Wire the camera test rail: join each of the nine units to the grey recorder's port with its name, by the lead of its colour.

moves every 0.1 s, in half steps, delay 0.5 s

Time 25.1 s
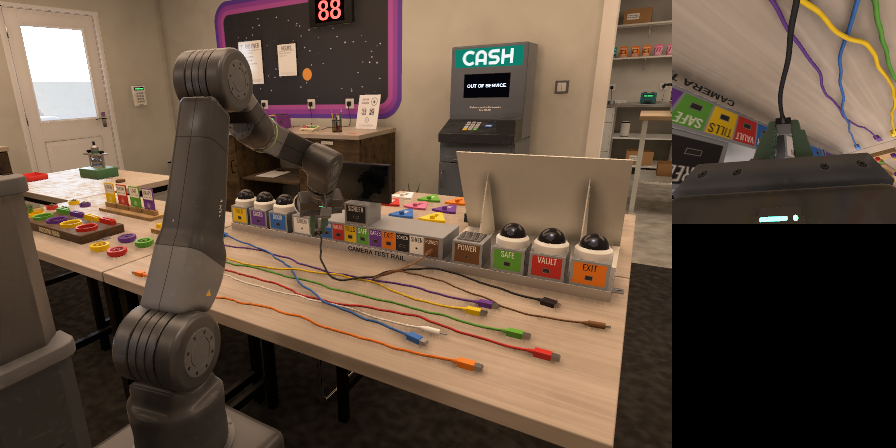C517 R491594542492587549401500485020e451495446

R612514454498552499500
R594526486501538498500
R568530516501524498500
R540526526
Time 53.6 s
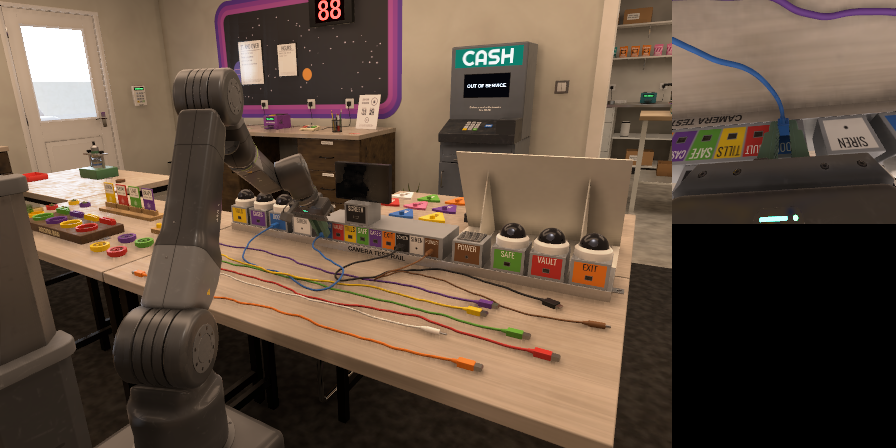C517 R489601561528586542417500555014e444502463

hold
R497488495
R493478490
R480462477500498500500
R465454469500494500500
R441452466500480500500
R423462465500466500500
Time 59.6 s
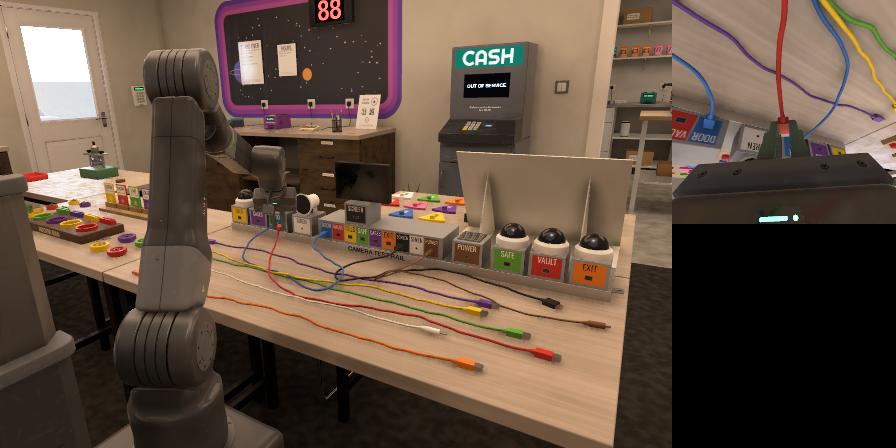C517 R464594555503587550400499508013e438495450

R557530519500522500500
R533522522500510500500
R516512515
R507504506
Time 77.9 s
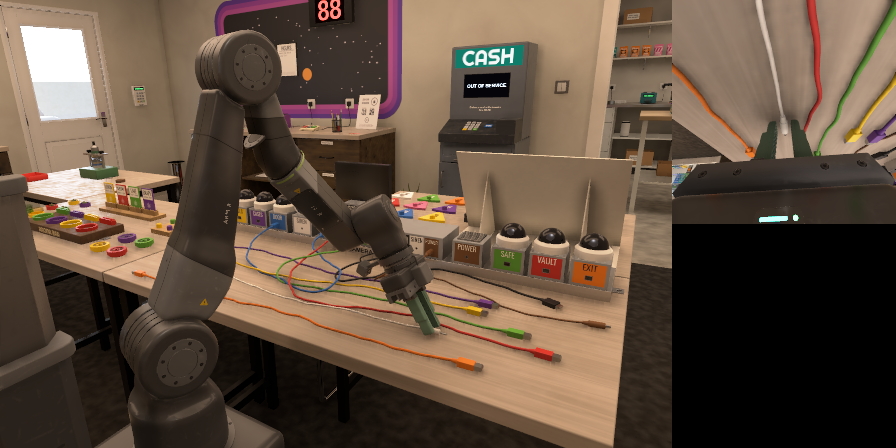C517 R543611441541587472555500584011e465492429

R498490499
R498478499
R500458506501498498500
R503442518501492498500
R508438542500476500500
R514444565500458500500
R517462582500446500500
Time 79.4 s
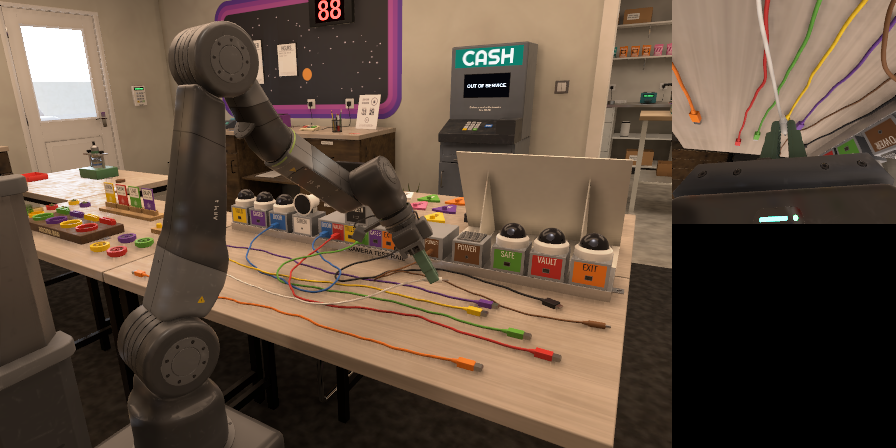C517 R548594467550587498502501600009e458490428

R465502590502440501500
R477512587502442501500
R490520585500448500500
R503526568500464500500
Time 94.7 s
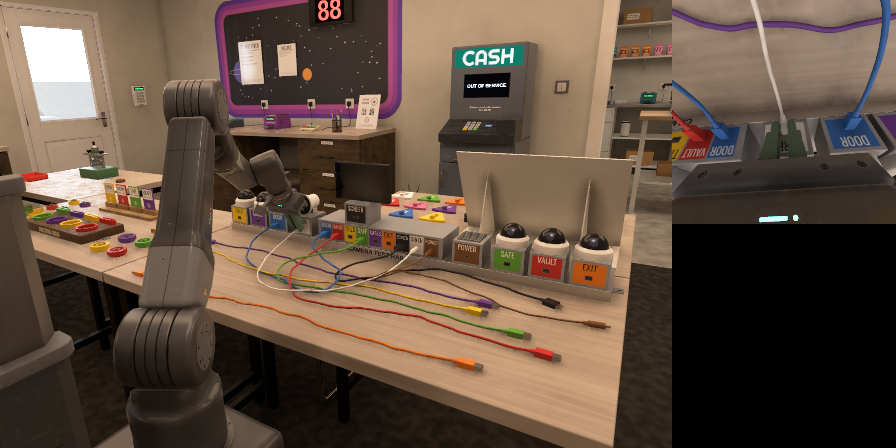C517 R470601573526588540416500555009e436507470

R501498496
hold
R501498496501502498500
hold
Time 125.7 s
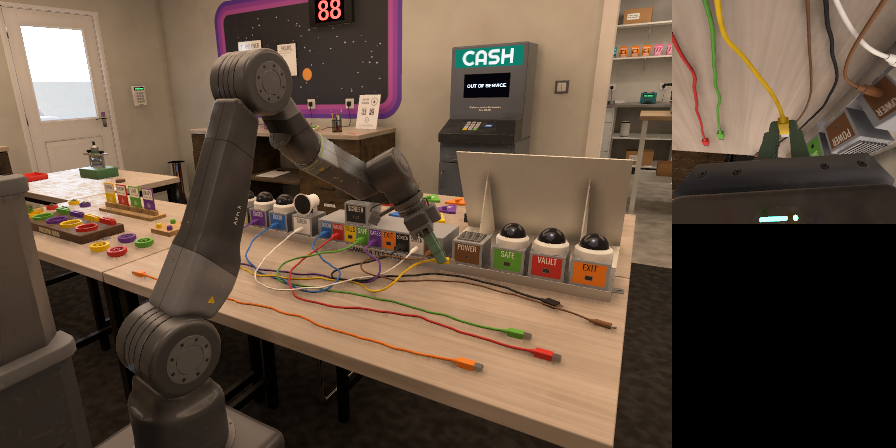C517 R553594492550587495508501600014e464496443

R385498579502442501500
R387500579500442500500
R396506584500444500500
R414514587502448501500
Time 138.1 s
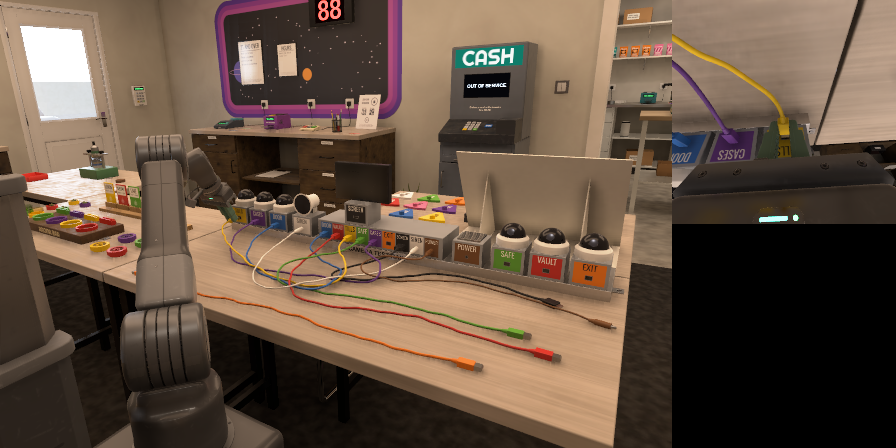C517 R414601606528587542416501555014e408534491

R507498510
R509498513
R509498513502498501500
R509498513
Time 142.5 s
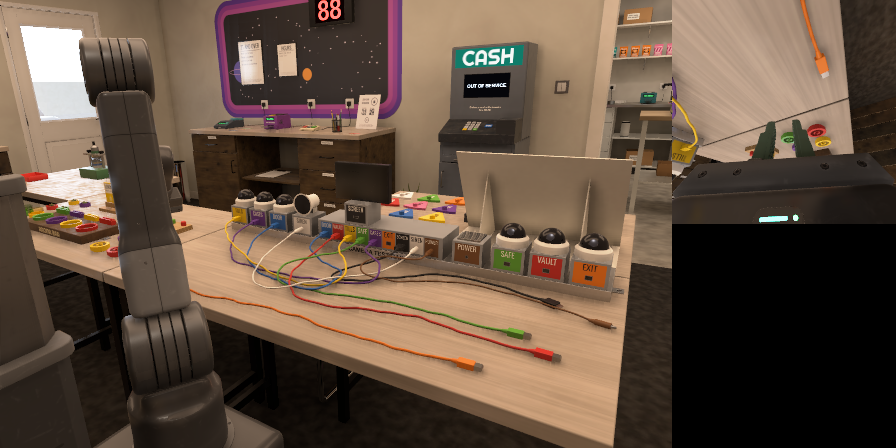C517 R376590534468586539424501435023e417490435

R501512498500498500500
hold
hold
hold
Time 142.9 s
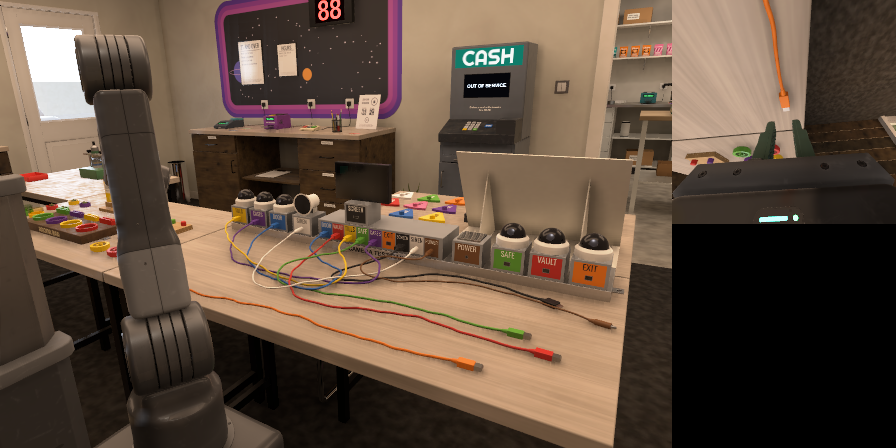C517 R370601522458587527446500416023e415492438

hold
hold
R502500501
hold
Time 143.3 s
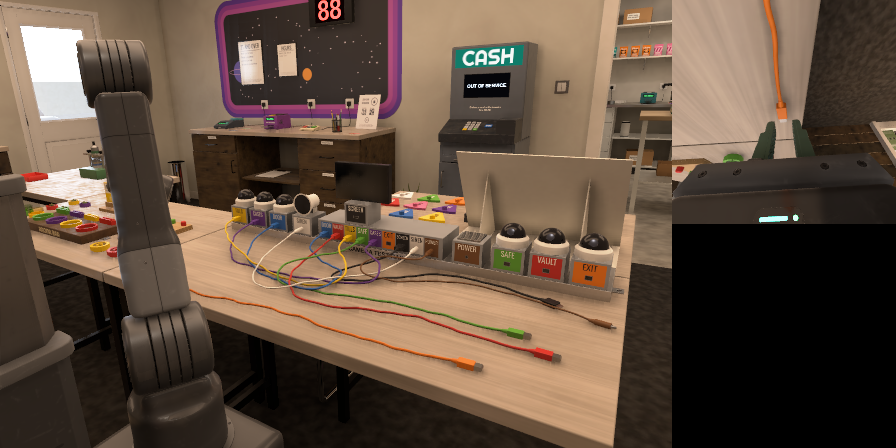C517 R370604522457587526448500415023e415492439

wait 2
R502508499
R502520499498498499500
R502526499
R502524499
R502518499
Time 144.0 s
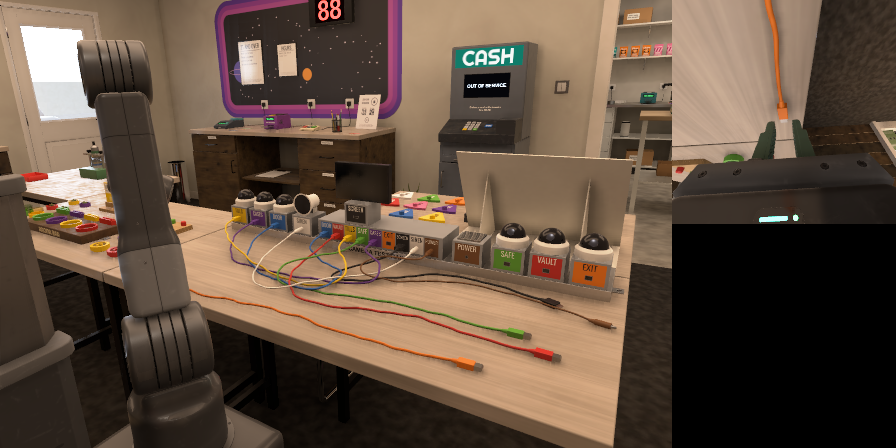C517 R370604522457587526448500415023e415492439

R502510499
R502504499
hold
hold
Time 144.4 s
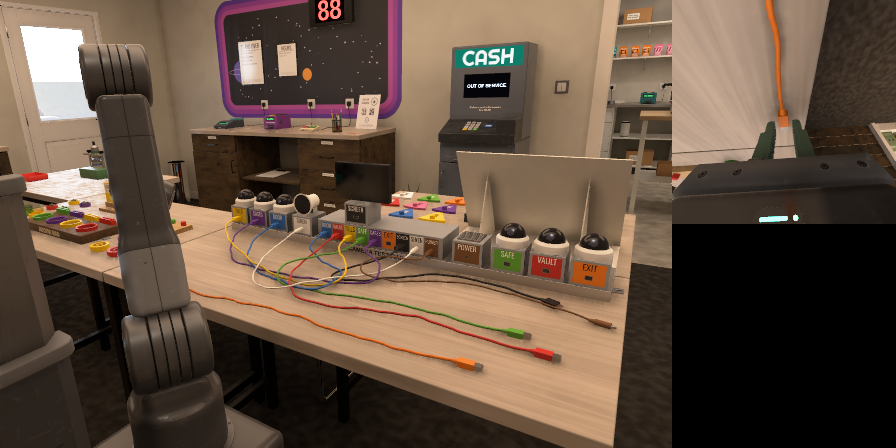C517 R370609522457587525449499414023e414493442

R501498498500500500477
hold
hold
hold
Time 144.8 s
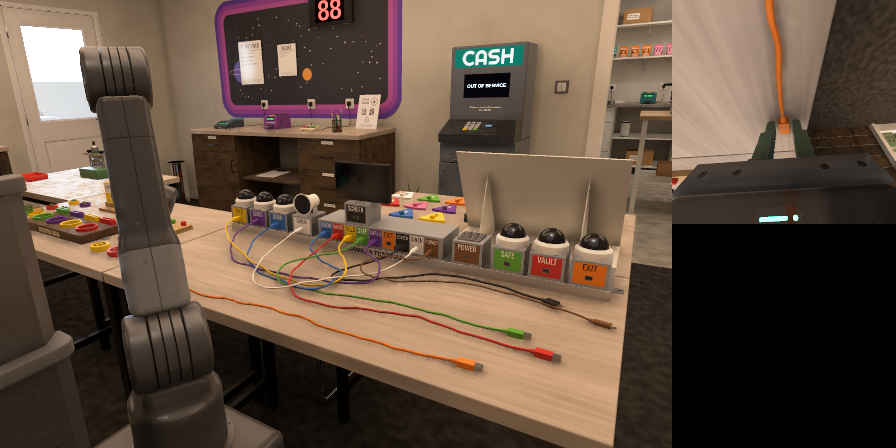C517 R370611522457587525449499414023e413494443

hold
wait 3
R502486501
R504470501
R514444508500504500500
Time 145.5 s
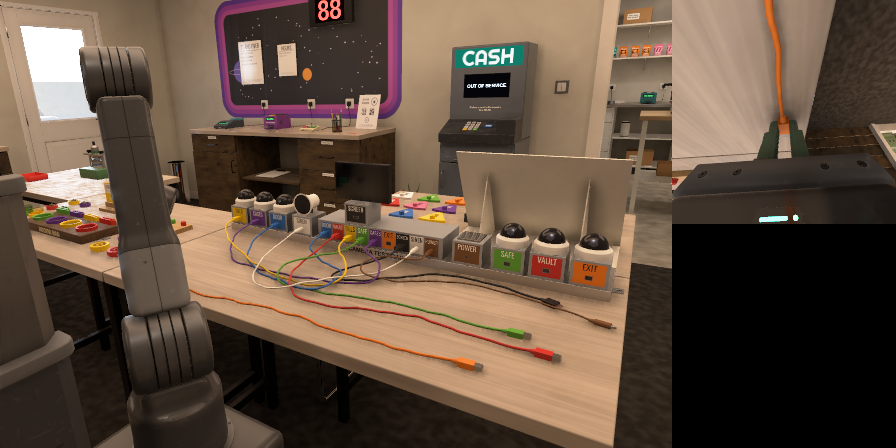C517 R370611522457587525449499414014e413494443

R530428519500508500500
R561434541500518500500
R589456559500528500500
R602478572500534500500
R605492575500534500500
R608498573501534498500
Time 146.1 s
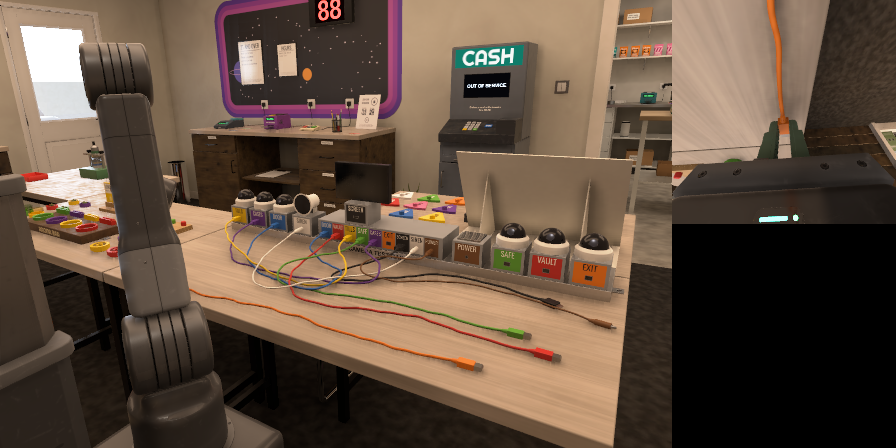C517 R372603524458587525447499415014e417491438

R610498572502536499500
R611498568502536501500
R615498563500536500500
R618498551501536498500
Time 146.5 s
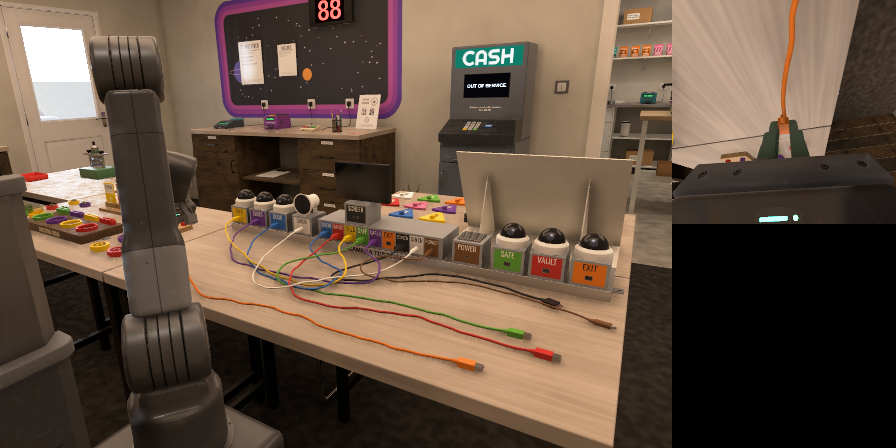C517 R391594537464587533431499428014e422492441

R622498538502536499500
R627498521502536499500
R630498505501536498500
R627496485501534498500
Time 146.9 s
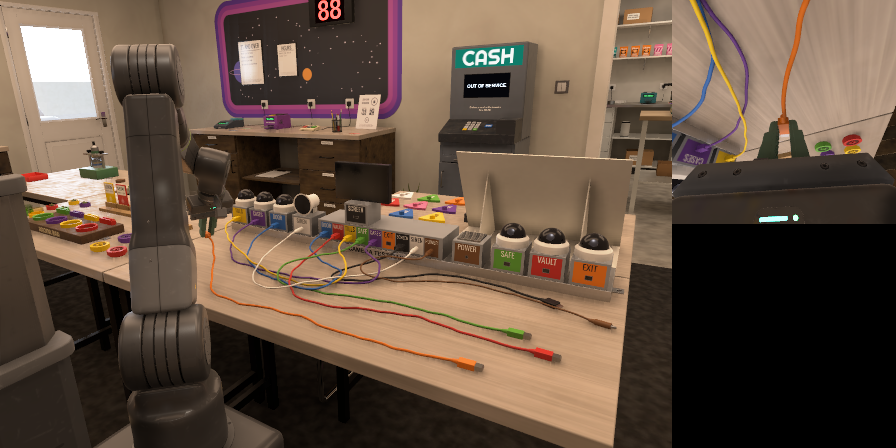C517 R414594552473587541415499448014e427495449

R626498470500534500500
R622496455500536500500
R616496445501536498500
R611496435501536498500
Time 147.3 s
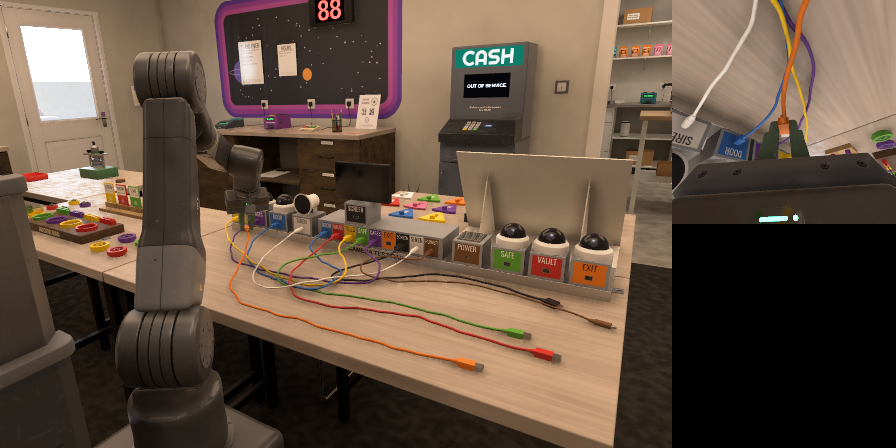C517 R441594559485587547404499472014e435496453

R610498430501536498500
R611498428500534500500
R609498428498534499500
R609498428499536498500
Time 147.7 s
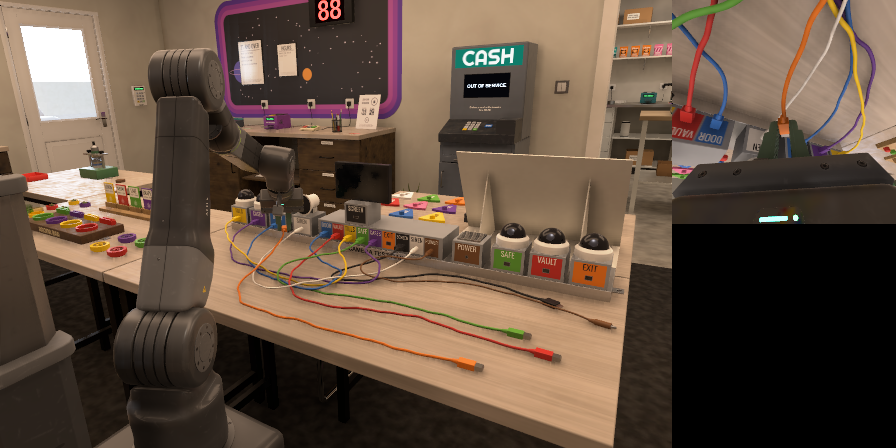C517 R468594552498587550400499498014e441494448

R610500432501536498500
R612506445501534498500
R609516463498530499500
R590526493498522499500
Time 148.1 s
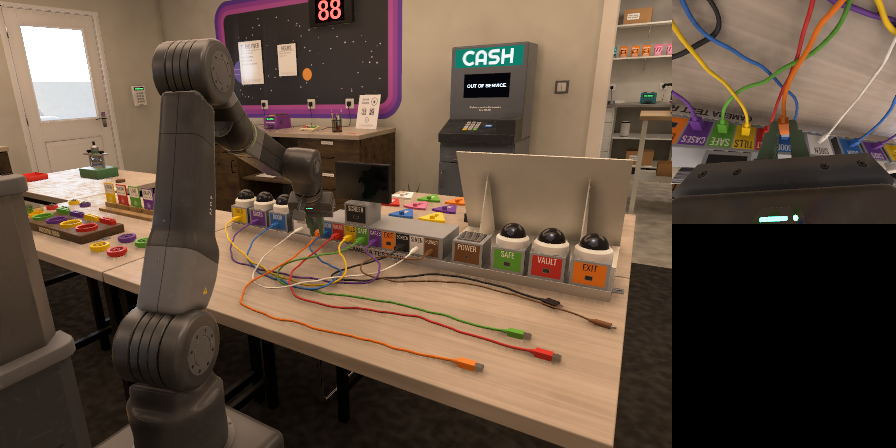C517 R491594538511587549403499523014e447492441

R565530519501514498500
R538526526501508498500
R517516520
R506504508
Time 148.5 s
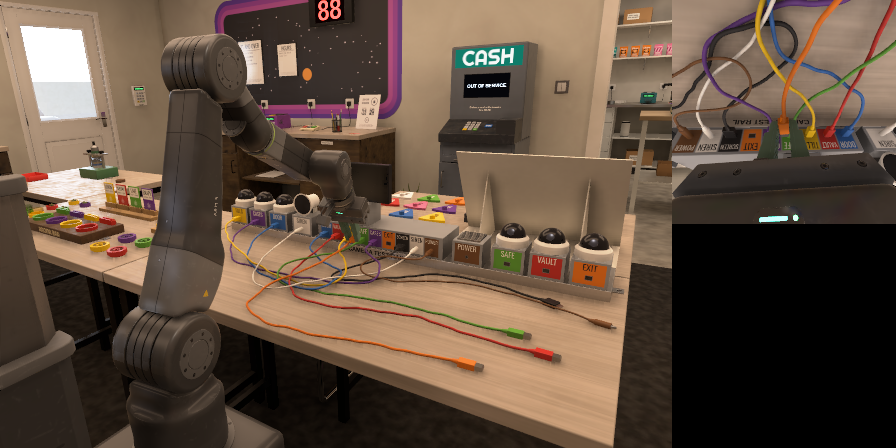C517 R515595525523587544412500547014e453493441

hold
hold
hold
hold
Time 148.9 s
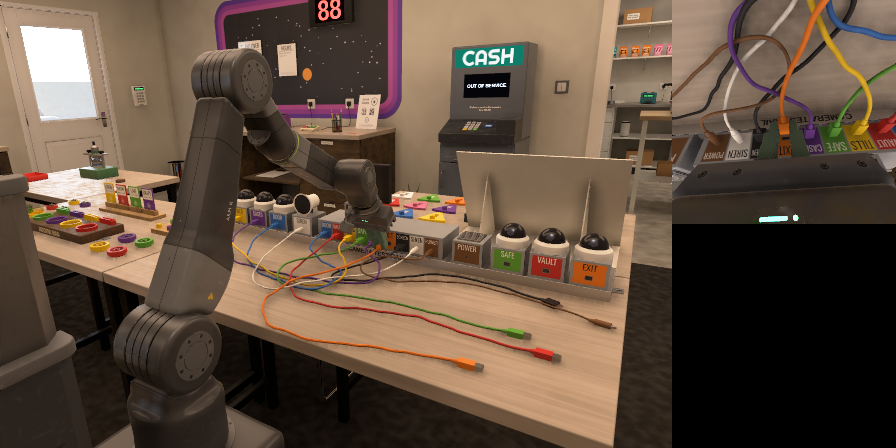C517 R528601528527587541417500555014e460497448

hold
R496498499
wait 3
R501500502
R505500506
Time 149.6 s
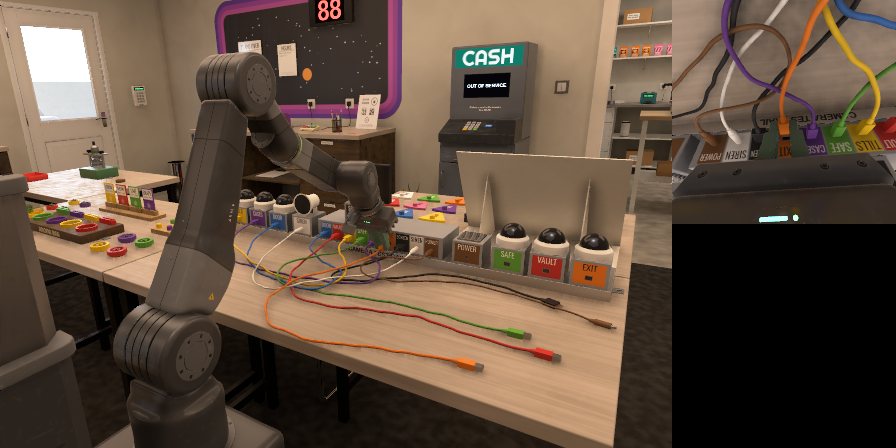C517 R528601529528587542417500555014e460498448

R506498508
R506498508
R504498507
R504498507
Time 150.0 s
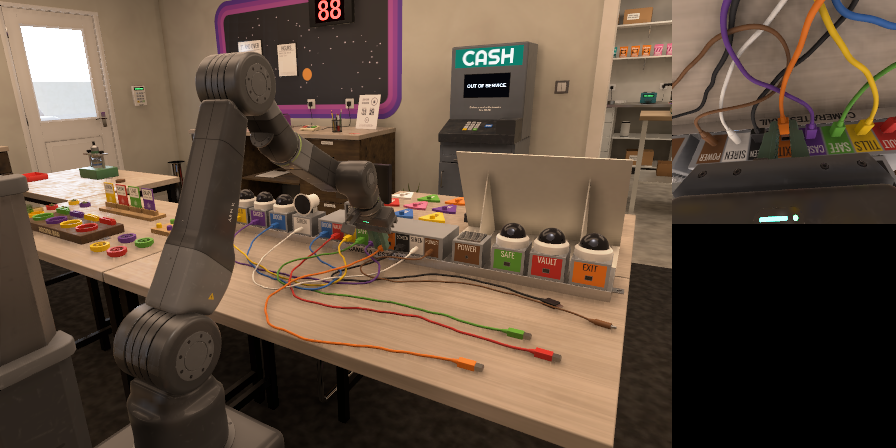C517 R528601529528587542417500555014e460498449

R507498510
R509498513
R509498513
R510500515
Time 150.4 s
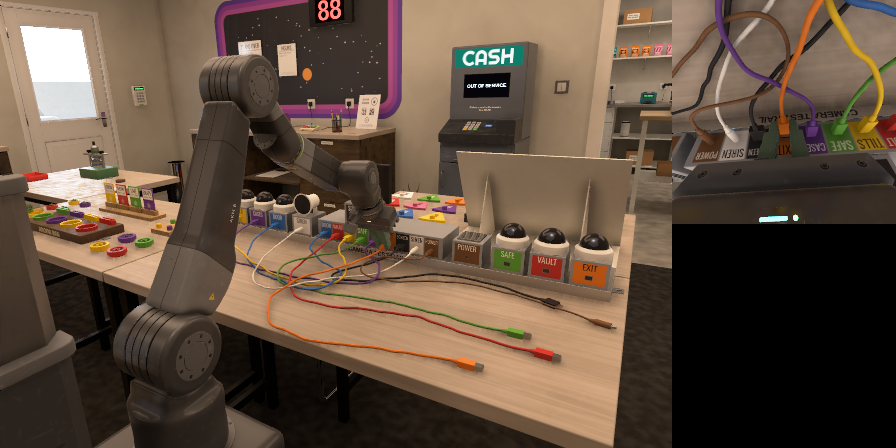C517 R529601531527587542417500555014e461499450

R511500518
R511500518
hold
hold
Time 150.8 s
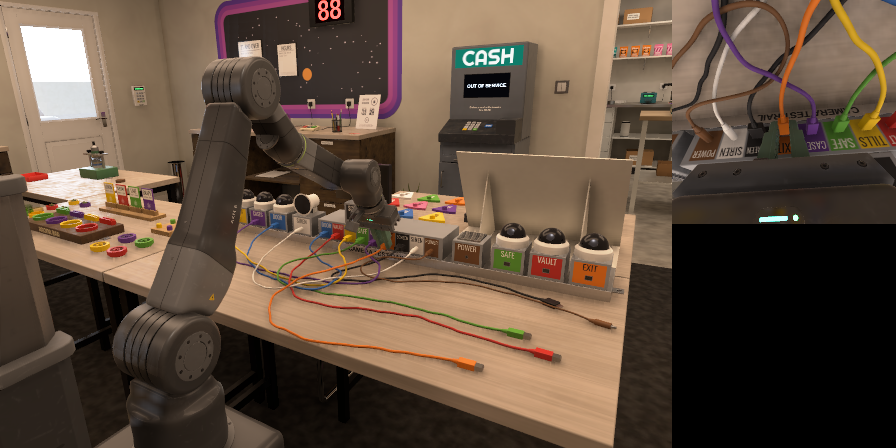C517 R530601532527587540417500555014e461500451

R506500508
R503500505
R500500500
R498500499
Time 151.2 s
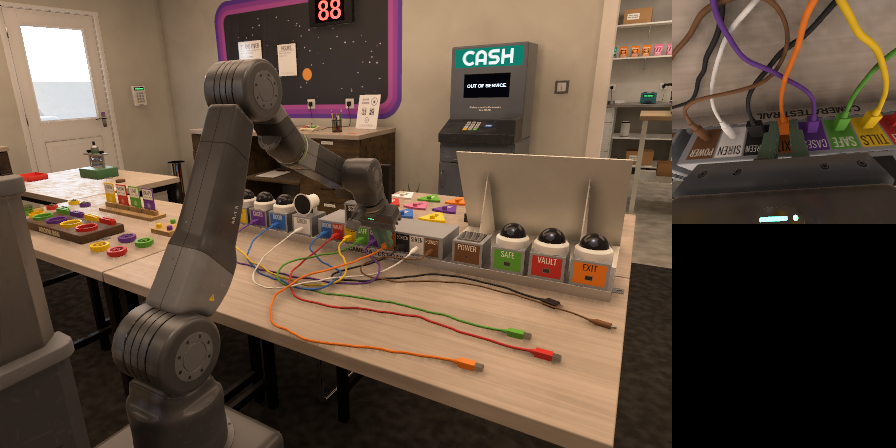C517 R530601533526588540417500555014e462500452

hold
hold
R501498502500500500500
R504500507498500501500
R509500513498500501500
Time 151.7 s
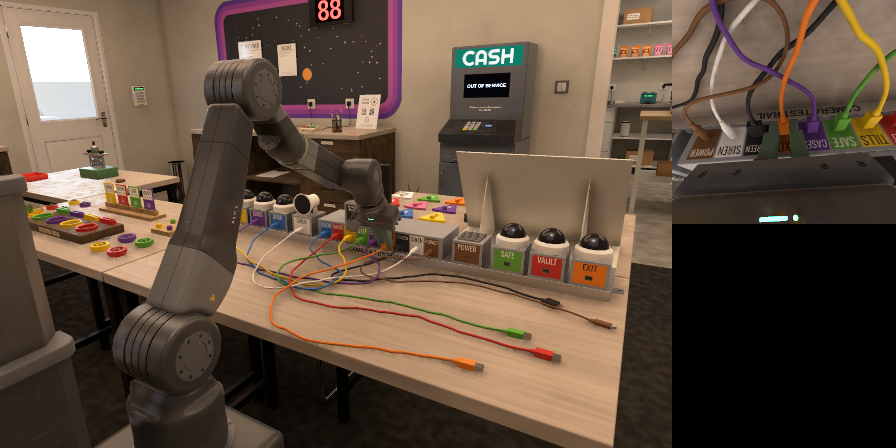C517 R530601533527587541417500555014e462500452

R510500515
R511500518
hold
hold
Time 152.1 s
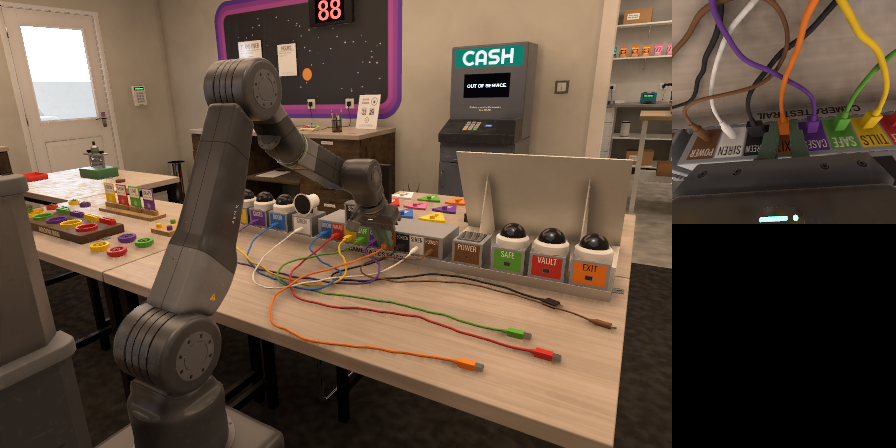C517 R530601533526588540417500555014e462500452

R510502515
R505500510
R503500503
R500500500
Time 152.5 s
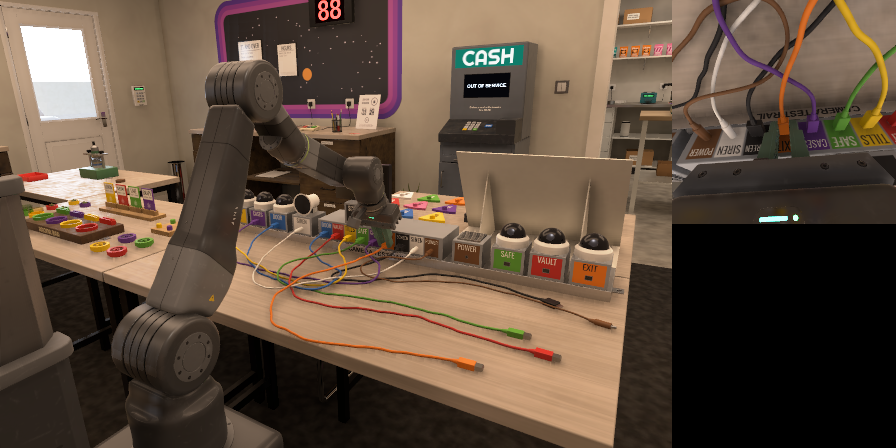C517 R530601533525589538416500555014e462501453

R500500500
R500500500
hold
R500500500
hold
R500500500500500500510
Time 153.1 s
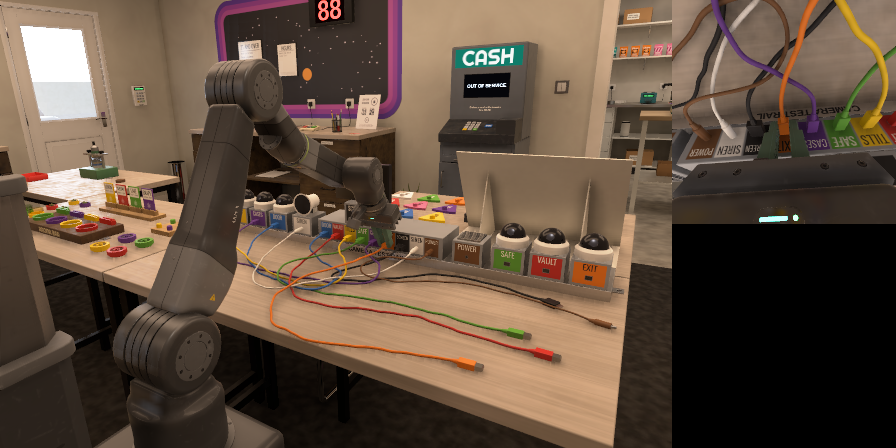C517 R530601533526588539417500555014e462500452

R500500500500500500509
hold
hold
hold
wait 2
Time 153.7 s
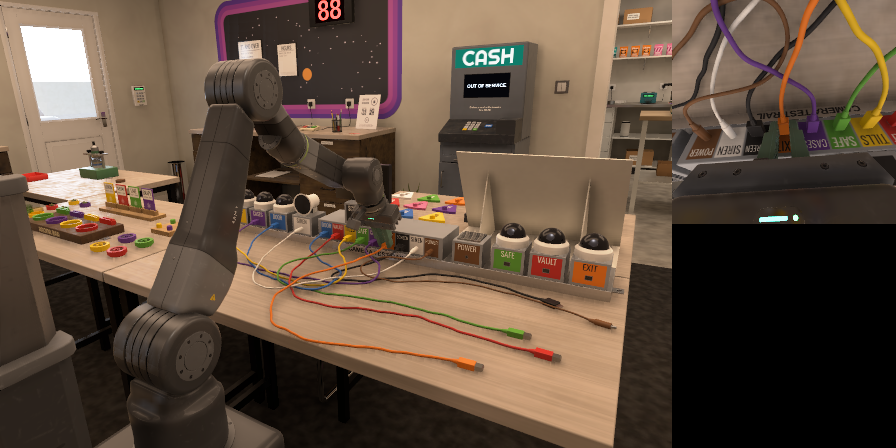C517 R530601533526588540417500555014e462500452

hold
R496488493
R494474484
R500454465500504500500
R516444446502510501512
R548450429502526501500
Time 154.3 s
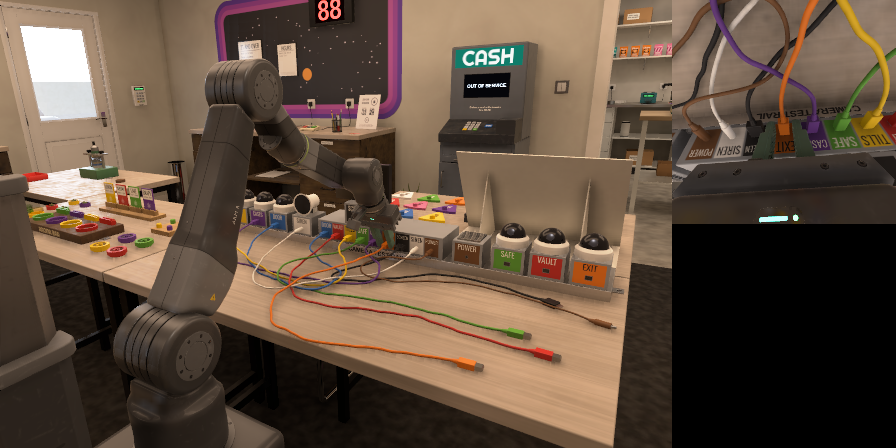C517 R531601533526588540417500555023e462500452

R580470419501544502500
R599488419501554502500
R605498420502558501500
R604500422502560499500
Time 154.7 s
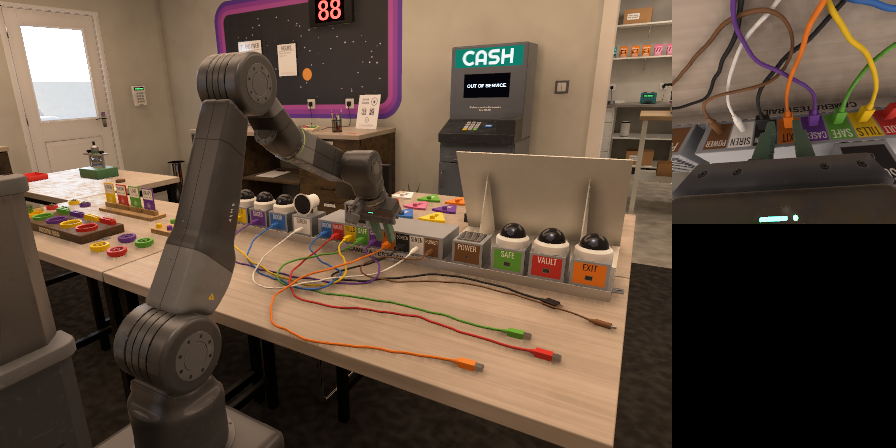C517 R531593526527588539418500558023e459496445

R604500422502562499500
R605502420504562499500
R607502421504562499500
R605500420502560499500
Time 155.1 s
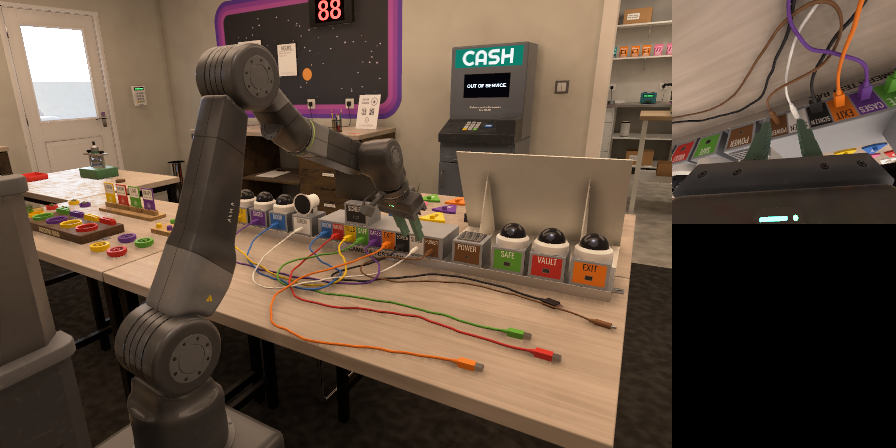C517 R551589509538588528444497583035e464496441

R603500420502560499500
R601500419503560497500
R600504421501560496500
R593518425501560496500
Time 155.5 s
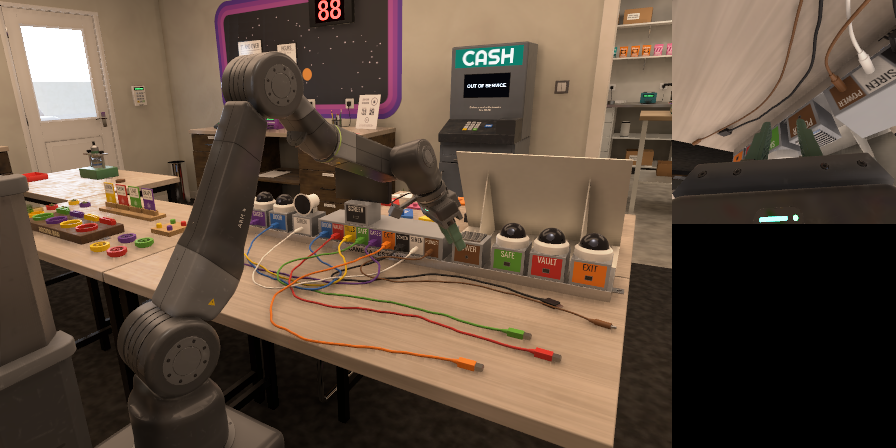C517 R573589493547587511487495599035e474500442

R582534433501558496500
R558550450501548496500
R531558472501536498500
R510546488501520498500
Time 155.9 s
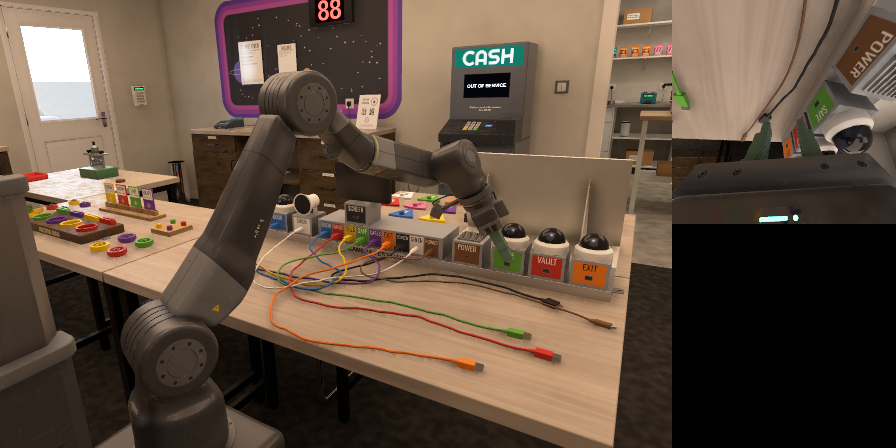C517 R595590476549587491530493595035e489508443

R501528496501508498500
R496512499
hold
hold
